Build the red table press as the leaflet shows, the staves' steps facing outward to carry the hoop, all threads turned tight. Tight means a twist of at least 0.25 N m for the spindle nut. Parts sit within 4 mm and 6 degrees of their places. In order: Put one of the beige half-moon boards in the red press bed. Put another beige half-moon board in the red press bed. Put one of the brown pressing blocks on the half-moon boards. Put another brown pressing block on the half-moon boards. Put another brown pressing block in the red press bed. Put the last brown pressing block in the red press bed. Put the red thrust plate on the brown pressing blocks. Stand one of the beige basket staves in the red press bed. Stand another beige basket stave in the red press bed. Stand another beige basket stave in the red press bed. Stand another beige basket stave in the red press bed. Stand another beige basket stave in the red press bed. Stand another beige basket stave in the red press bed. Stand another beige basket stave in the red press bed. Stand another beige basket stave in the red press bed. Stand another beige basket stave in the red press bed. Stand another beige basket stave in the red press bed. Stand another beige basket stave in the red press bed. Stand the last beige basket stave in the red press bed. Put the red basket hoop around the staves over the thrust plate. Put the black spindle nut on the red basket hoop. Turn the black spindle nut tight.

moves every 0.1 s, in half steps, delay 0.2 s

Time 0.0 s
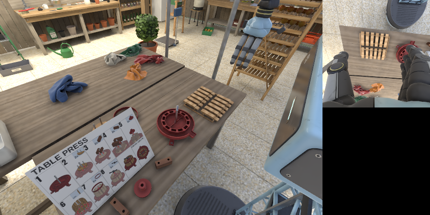C544 R609581432500600500435500424152t500408676i530590678m500590678r470590678e630412378

hold
Ri500503499r500503499
Ri500513494r500513494
Ri500520490r500520490
Ri500528483r500528483
Ri500521485r500521485
Ri500511491r500511491
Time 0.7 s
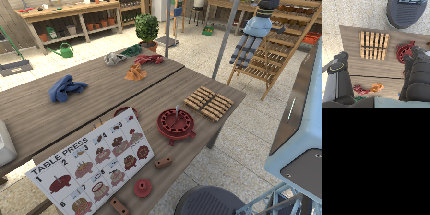C544 R609581432500600500435500424152t500407676i530611668m500590678r470611668e630412378

Ri500505496r500505496
hold
Ri500507494r500507494
R488498498t500504500m500497500
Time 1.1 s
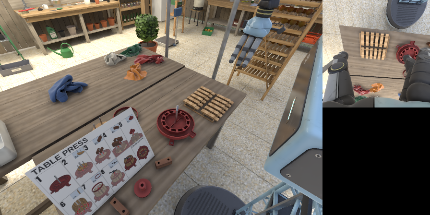C544 R609581433500600500435500424152t500407676i530620661m500590678r470620661e630412378

R470498492500498500500t500507500i500503497m500493500r500503497
R439494486500494500500t500510500m500490500
R406492479500492500500t500510499m500490499
R383490475500488500500t500510499m500490499
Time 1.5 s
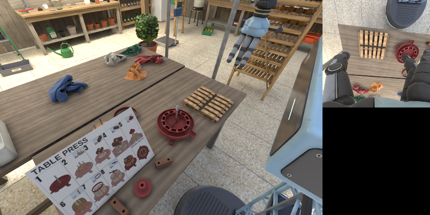C544 R602580431500600500436500423145t500414676i530624658m500583679r470624658e626410379

R374488475497486501500t500508500m500490500
R372490474497486501500t500507500m500490500
R374490475499486502500t500506500m500489500
R372490474499486502500t500507500m500489500
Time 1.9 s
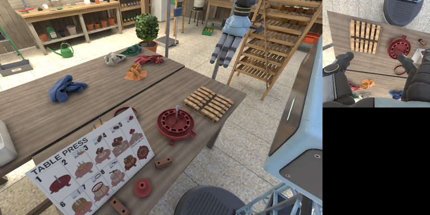C544 R576578426500600499444499417121t500425676i530625657m500570678r470625657e609407381

R371490473499488502500t500507500m500489500
R372490474499490502500t500508500m500489500
R374490475499492502500t500508500m500489500
R373490477500494500500t500509499m500495500
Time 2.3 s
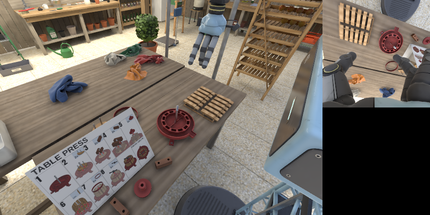C544 R547576420499600499452498412100t500433676i530625657m500556678r470625657e592407382

R371490476500494500500t500509499m500495500
R370490475t500509500
R373490477499496502500t500509500
R373492477499496502500t500501501m500495500
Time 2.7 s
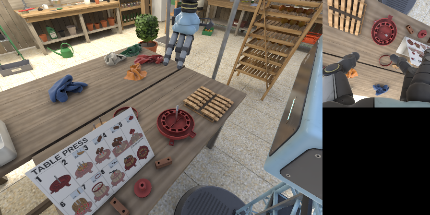C544 R519574414500600499455499411084t500442676i530625657m500549678r470625657e575408382

R374492475499496502500t500511499i500495504m500479497r500495504
R371490476500496500500t500502500i500501500m500501500r500501500
R371490476500496500500t500501500i500501499m500504501r500501499
R373490477t500501500m500511501
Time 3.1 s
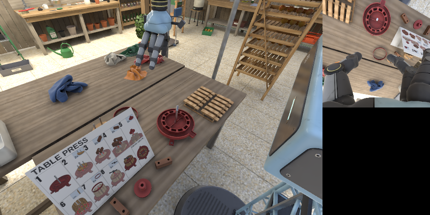C544 R491572409500600498458498409064t500450676i530622659m500537677r470622659e559413382

R373490477t500501500
R373490477501498503500m500502500e433534497
R372490474e431538496
R374490475
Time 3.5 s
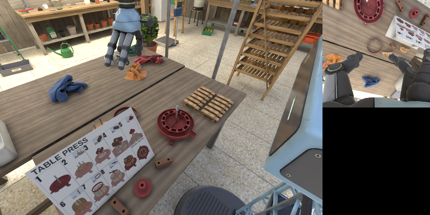C544 R463569403499600497459497409074t500450676i530624657m500547678r470624657e543419381

R373490477
R372492474
R372492474
R380492476502498501500
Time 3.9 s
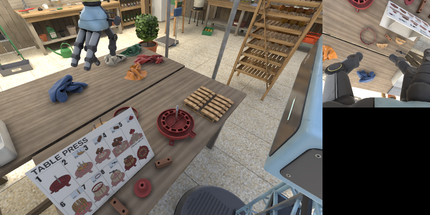C544 R435567398499600497459497409074t500450676i530624657m500548678r470624657e526429379

R393494479
R420496483502498501500
R450496490501498503500
R477498496501498503500
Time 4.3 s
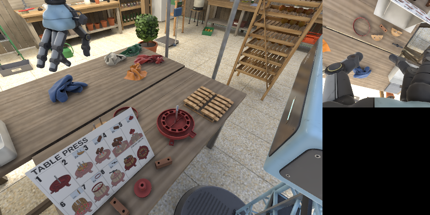C544 R412566393500600497460498408074t500450676i530624657m500548678r470624657e511440374

R491498500
hold
hold
hold
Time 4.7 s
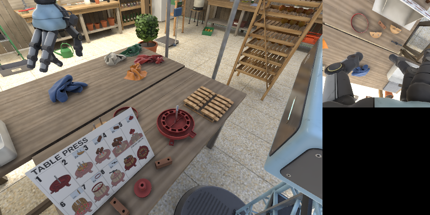C544 R408566392499600498461498408074t500450676i530624657m500548678r470624657e509442373

hold
hold
hold
R500502500
R500506500e503512504
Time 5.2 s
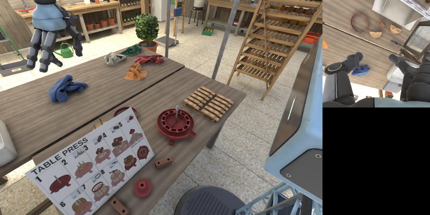C544 R408566392499600498461498408074t500450676i530624657m500548678r470624657e509442373

R500514500e503518504
R500522500e501524503
R500528500e500528500
R502534501e500536500
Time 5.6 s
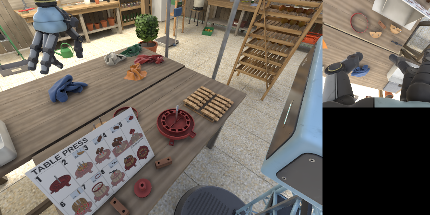C544 R408569392499600498461498408074t500450676i530624657m500548678r470624657e509445374

R502540501e500540500
R500546500e497544501
R500552500e496548503
R500546500e497544501
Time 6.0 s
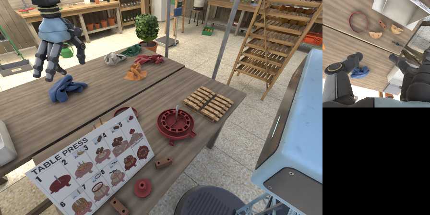C544 R408578392499600498461498408074t500450676i530624657m500548678r470624657e509454374

R500542500e500542500
R501540498e500540500
R501540498e500540500
R500540500e500540500
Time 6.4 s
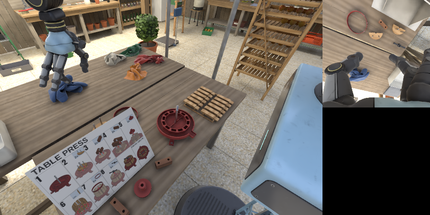C544 R408588392499600498461498408074t500450676i530624657m500548678r470624657e509463374

R500538500e500540500
R500540500e500540500
R502538501e500540500
R502542501e500542500
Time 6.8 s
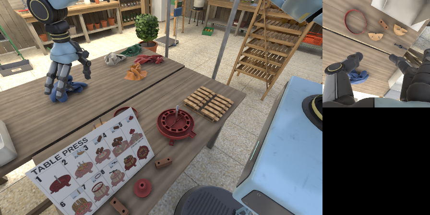C544 R408597392499600498461498408074t500450676i530624657m500548678r470624657e509472374

R500540500e500542500
R500542500e498544499
R500544500e498544499
R500544500e500544500
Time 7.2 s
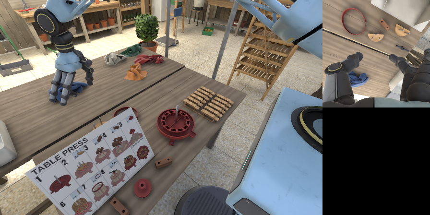C544 R408606392499600498461498408074t500450676i530624657m500548678r470624657e509481374

R500542500e500544500
R500544500e500544500
R500542500e500542500
R500540500e500540500
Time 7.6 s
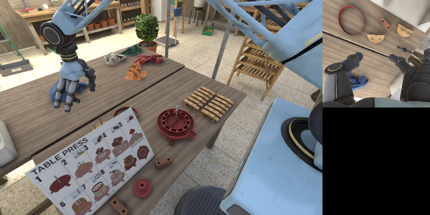C544 R408616392499600498461498408074t500450676i530624657m500548678r470624657e509491374

R501540498e500540500
R501540498e500540500
R500540500e500542500
R500540500e500542500
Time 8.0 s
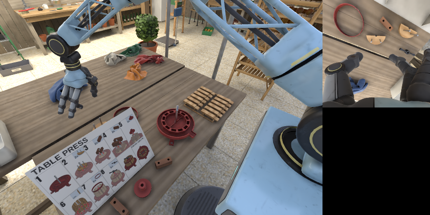C544 R408626392499600498461498408074t500450676i530624657m500548678r470624657e509500374

R502542501e500542500
R502540501e500542500
R500542500e500544500
R500542500e500544500
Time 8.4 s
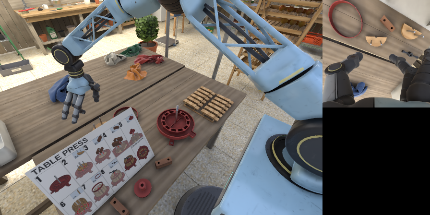C544 R409634392499600498461498408074t500450676i530624657m500548678r470624657e509509374

R500544500e500544500
R500544500e500544500
R500544500e500544500
R500542500e500544500
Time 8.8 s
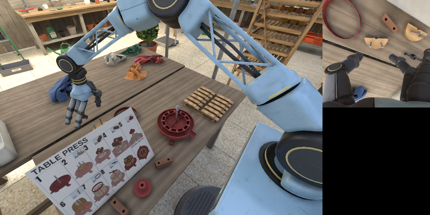C544 R408643392499600498461498408074t500450676i530624657m500548678r470624657e509519374

R500540500e500542500
R500534500e501538498
R500526500e503532499
R501520498e502524501
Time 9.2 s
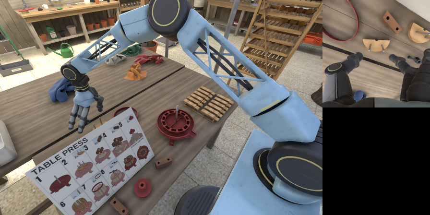C544 R408652392499600498461498408074t500450676i530624657m500548678r470624657e509528374

R502512501e500512500
R502506501
hold
hold
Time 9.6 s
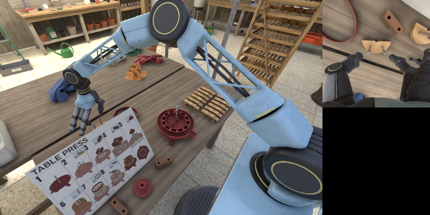C544 R408655392499600498461498408074t500450676i530624657m500548678r470624657e509531373

hold
R499514497
R497528496
R497542496498500499500
R499548497
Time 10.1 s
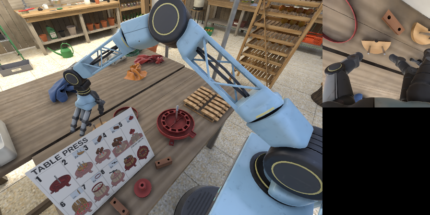C544 R408658392499600498461498408074t500450676i530624657m500548678r470624657e508533374

R501542498
R501530498
R501514498
hold
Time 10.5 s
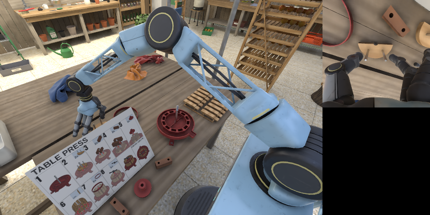C544 R408667391500600497461497408074t500450676i530624657m500548678r470624657e506538374

hold
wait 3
Rt500504500m500496500
Rt500507500m500493500
Rt500510500m500490500
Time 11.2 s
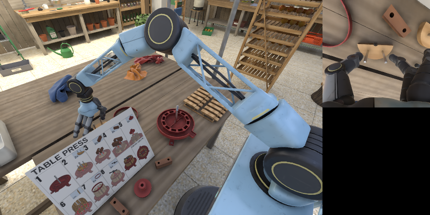C544 R408667391499600497461497408073t500450676i530624657m500547678r470624657e506538374

Rt500506500m500495500
Rt500505500m500495500
Rt500501499i500500501m500497499r500500501
Rt500504499i500495505m500493498r500495505
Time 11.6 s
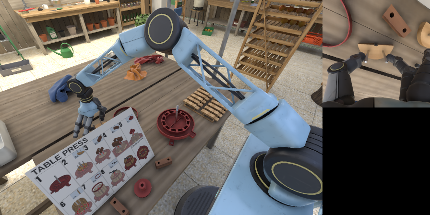C544 R408667391499600497461497408058t500458676i530624657m500539678r470624657e506538374

Ri500493506r500493506
Rt500505499i500491508m500493499r500491508
Ri500492506r500492506
Ri500492506r500492506
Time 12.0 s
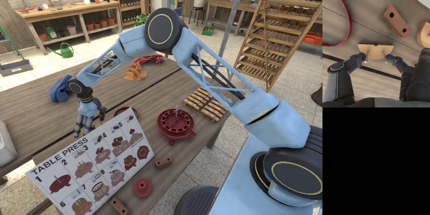C544 R408667391499600497461497408056t500458676i530618663m500538677r470618663e506538374

Ri500493505r500493505
R500490500i500494504r500494504
R502476501
R515460506
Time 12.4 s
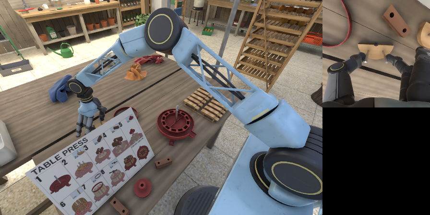C544 R408666391499600497461497408056t500458675i530609670m500538678r470609670e506538374

R541446516i500497502r500497502
R571444524500502500500
R597452532500506500500
R610462532498508499500
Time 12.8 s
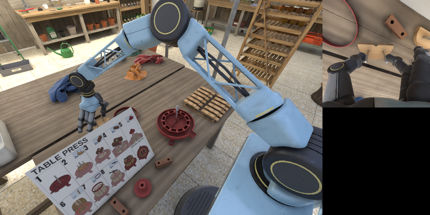C544 R417656394499600498461497408056t500458675i530606671m500538678r470606671e514527375

R617468533498512499500
R619472530498516499500
R621476525498520499500
R621476522498522499500e582442498
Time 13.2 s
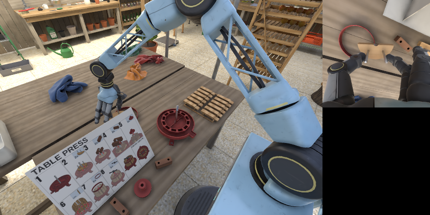C544 R441649401498600498453497412056t500458675i530605672m500538678r470605672e532512378

R621474522499520497500e580446492
R620472519499518497500e579448487
R618472518498516499500
R619472517498514499500
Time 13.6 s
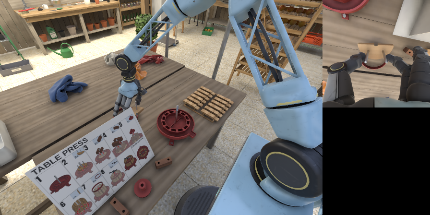C544 R468644406498600498440497420056t500458675i530605672m500538678r470605672e550499375

R622474516499512497500
R620482510499508497500
R621492506498506499500
R608508496500504500500
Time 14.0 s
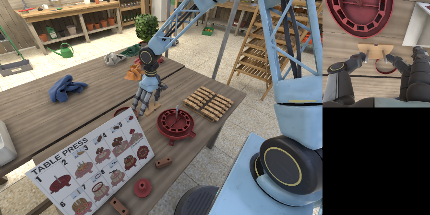C544 R498639409498600498433497426056t500458675i530605672m500538678r470605672e567488370

R583526483
R553532475
R529528482
R515518490
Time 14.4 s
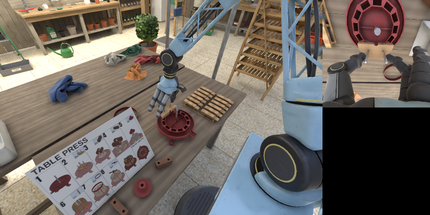C544 R513643407497600498432497427056t500458675i530605672m500538678r470605672e576485367

R506508494
hold
hold
hold
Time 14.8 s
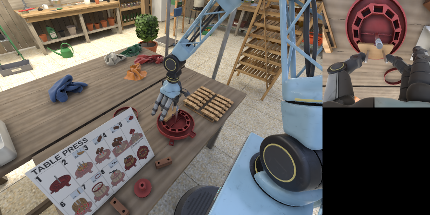C544 R515646405498600498432497427056t500458675i530605672m500538678r470605672e576485368

R500500500
hold
hold
hold
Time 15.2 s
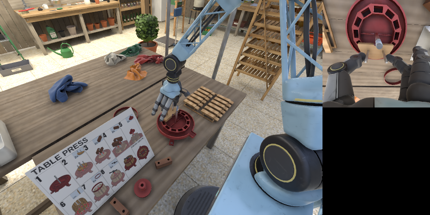C544 R515646405498600498432497427056t500458675i530605672m500538678r470605672e575485368

R504500493
R509500489500502500500
R512498486
R514498487
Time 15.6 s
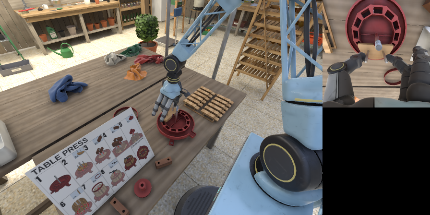C544 R516646404498600498431497427056t500458675i530605672m500538678r470605672e576485367

R512500486
R510500490
R507500492
R505500496
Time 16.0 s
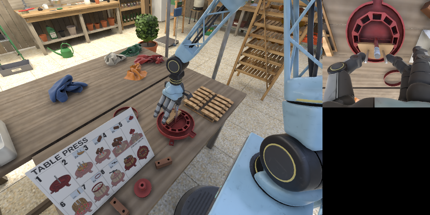C544 R518646401498600498431497428056t500458675i530605672m500538678r470605672e577483365

R502506497
R501512498
R501514498
R502510501
